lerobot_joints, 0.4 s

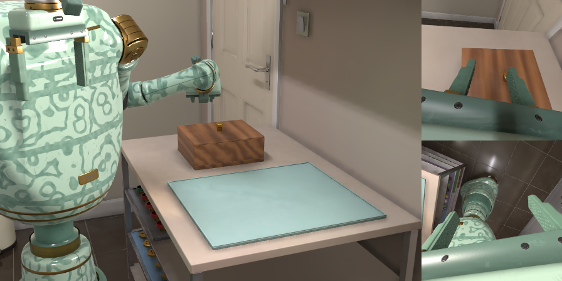R joints 129 53 -89 117 -106 133 -161, 344 -226 480, 0 0 -100, 0 -100 0, 110. L joints -40 22 61 129 51 -147 -38, -1 652 226, -52 64 -57, 78 63 1, 50. Torso joints 395. Base. Camera 1042 -780 670, -55 77 -32, 82 57 -1
{"right_j1.pos": 129.4, "right_j2.pos": 52.6, "right_j3.pos": -89.0, "right_j4.pos": 116.7, "right_j5.pos": -106.4, "right_j6.pos": 133.5, "right_j7.pos": -160.6, "right_grip.pos": 100, "left_j1.pos": -40.1, "left_j2.pos": 22.0, "left_j3.pos": 60.6, "left_j4.pos": 129.2, "left_j5.pos": 51.5, "left_j6.pos": -147.0, "left_j7.pos": -38.4, "left_grip.pos": 46, "t1.pos": 394.7, "forward.pos": 0.0, "left.pos": 0.0, "turn_left.pos": 0.0}

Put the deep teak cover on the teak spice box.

{"done": true}
